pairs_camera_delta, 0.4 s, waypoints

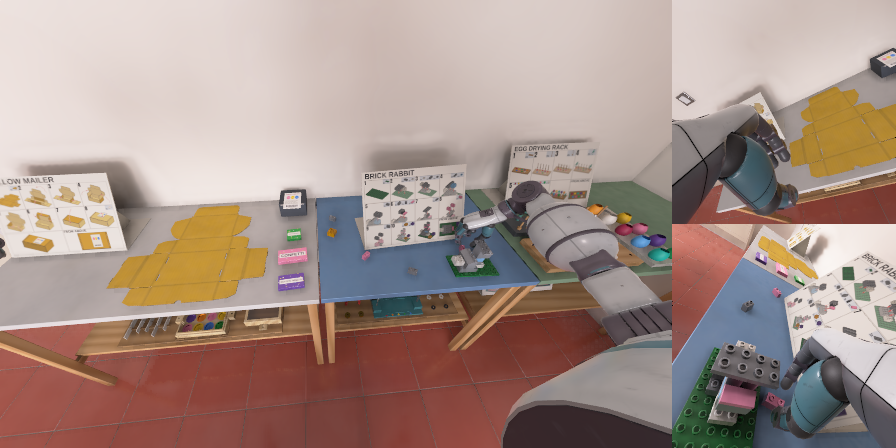R 502 71 886, 0 73 69, -97 -17 18, 15, tips 21 33 153, 23 83 155, 9 54 93. L -613 68 389, 0 72 70, 32 66 -68, 36, tips 21 -30 154, 30 -86 154, 5 -87 154. Base. Camera 711, 0 -73 -69

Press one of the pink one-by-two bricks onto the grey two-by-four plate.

R: position x=-1 y=+15 z=+14 rotation rx=+0.0 ry=-0.6 rz=-0.5 grip=-6 thumb thumb_x=+0 thumb_y=+6 thumb_z=+0 index index_x=+0 index_y=-4 index_z=+0 middle middle_x=+0 middle_y=+0 middle_z=+0 | L: position x=+0 y=+0 z=+0 thumb thumb_x=+0 thumb_y=+0 thumb_z=+0 index index_x=+0 index_y=-1 index_z=+0 | base forward=+0 left=+0 turn_left=+0.0
